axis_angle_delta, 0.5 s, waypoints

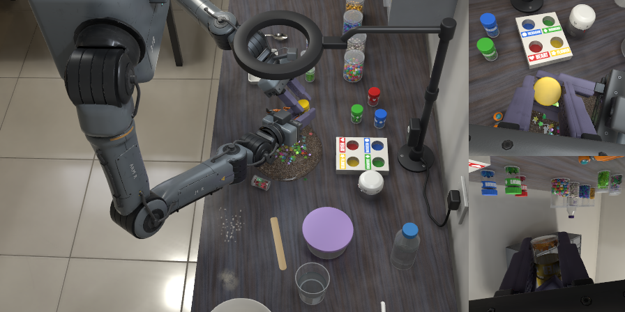R 394 103 121, 58 78 -23, -81 56 -17, 29. L 383 104 154, 64 -29 -71, -41 -91 0, 31. Base. Camera 421 -1015 1498, -12 57 -81, 99 10 -8

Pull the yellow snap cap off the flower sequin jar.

right position: 0.0 -0.1 -0.2; gripper: 0.0
left position: -0.2 0.1 1.6; rotation: -0.60 -0.80 0.03 0.1; gripper: 0.1
